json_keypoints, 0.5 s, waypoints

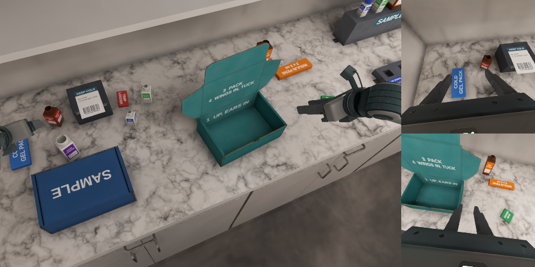R 653 -251 169, 58 12 -81, 20 -98 0, 35. L 841 588 115, 63 5 -77, 14 -99 5, 103. Base. Camera 268 257 872, 47 -20 -86, -31 -95 5
{"right": {"points": [583.8, -265.9, 266.2, 647.4, -224.5, 169.2, 658.5, -278.2, 169.1]}, "left": {"points": [765.2, 581.7, 208.4, 849.4, 527.1, 118.4, 832.4, 648.5, 112.5]}, "base": [0.0, 0.0, 0.000]}

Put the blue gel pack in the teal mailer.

{"right": {"points": [583.8, -265.4, 266.5, 647.4, -223.8, 169.7, 658.5, -277.6, 169.5]}, "left": {"points": [764.3, 632.2, 146.6, 847.1, 578.2, 54.9, 835.3, 700.3, 54.4]}}
